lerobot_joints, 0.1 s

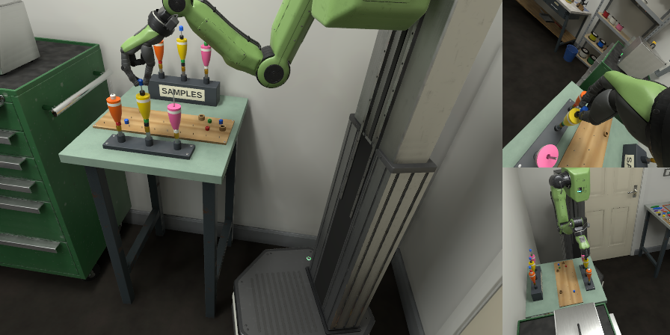R joints 12 4 117 -93 6, 513 -181 205, 0 0 -100, 99 -10 0, 6, tips 15 36 125, 24 58 126, 6 58 125, -10 41 61. Torso joints 852. Base. Camera 360 676 548, -14 -80 -59, -99 13 7
{"j1.pos": 12.2, "j2.pos": 3.8, "j3.pos": 117.4, "j4.pos": -92.8, "j5.pos": 6.2, "grip.pos": 6, "thumb_x.pos": 15.1, "thumb_y.pos": 36.4, "thumb_z.pos": 124.8, "index_x.pos": 24.0, "index_y.pos": 57.6, "index_z.pos": 125.9, "middle_x.pos": 6.0, "middle_y.pos": 57.6, "middle_z.pos": 125.3, "ring_x.pos": -9.8, "ring_y.pos": 40.5, "ring_z.pos": 61.4, "t1.pos": 852.4, "forward.pos": 0.0, "left.pos": 0.0, "turn_left.pos": 0.0}

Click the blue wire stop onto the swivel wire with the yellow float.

{"j1.pos": 12.7, "j2.pos": 3.9, "j3.pos": 118.0, "j4.pos": -93.9, "j5.pos": 6.2, "grip.pos": 0, "thumb_x.pos": 15.9, "thumb_y.pos": 43.0, "thumb_z.pos": 122.2, "index_x.pos": 23.0, "index_y.pos": 53.1, "index_z.pos": 124.5, "middle_x.pos": 5.9, "middle_y.pos": 55.1, "middle_z.pos": 124.0, "ring_x.pos": -9.8, "ring_y.pos": 41.5, "ring_z.pos": 59.9, "t1.pos": 852.5, "forward.pos": 0.0, "left.pos": 0.0, "turn_left.pos": 0.0}
